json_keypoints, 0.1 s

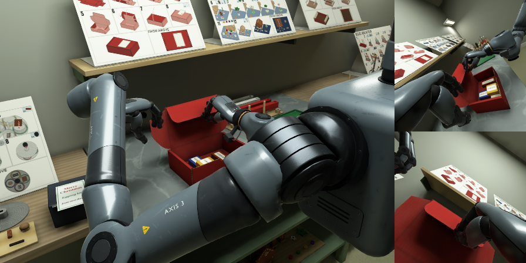R 604 9 175, 82 11 -56, 57 0 82, 0, tips 16 42 123, 24 50 125, 6 49 123, -13 41 62. L 556 233 203, 16 -32 -94, -39 85 -35, 45, tips 17 -16 124, 26 -78 125, 6 -78 125, -13 -40 67. Base. Camera -172 525 555, 77 -47 -42, -54 -84 -5
{"right": {"points": [505.5, -3.4, 242.9, 598.2, 9.4, 167.2, 609.5, 9.4, 183.7], "thumb": [16.2, 41.9, 122.7], "index": [23.8, 50.3, 124.8], "middle": [5.6, 48.5, 123.1], "ring": [-13.2, 40.8, 62.4]}, "left": {"points": [536.9, 271.0, 315.7, 543.0, 260.9, 191.8, 568.8, 205.3, 215.0], "thumb": [16.9, -15.9, 123.8], "index": [26.3, -77.6, 124.6], "middle": [5.6, -78.0, 124.9], "ring": [-13.1, -40.1, 66.6]}, "base": [0.0, 0.0, 0.000]}

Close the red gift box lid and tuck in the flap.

{"right": {"points": [506.4, -2.9, 240.5, 599.5, 9.5, 165.2, 610.8, 9.5, 181.7], "thumb": [18.2, 51.4, 119.2], "index": [23.7, 44.8, 122.2], "middle": [5.6, 46.2, 122.2], "ring": [-13.3, 40.8, 62.5]}, "left": {"points": [537.3, 270.8, 315.4, 543.3, 260.7, 191.5, 569.2, 205.0, 214.7], "thumb": [16.9, -15.7, 123.8], "index": [26.0, -77.7, 124.6], "ring": [-13.3, -40.2, 65.8]}}
